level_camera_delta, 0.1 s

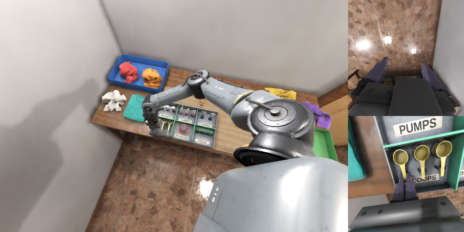R -130 885 331, 0 100 0, 97 0 -23, 7. L -316 752 -343, 0 100 0, -87 0 49, 94. Base. Camera 931, 0 90 43, 100 0 0

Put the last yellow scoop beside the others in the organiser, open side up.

R500505500500500500493 L500500500 B500500500
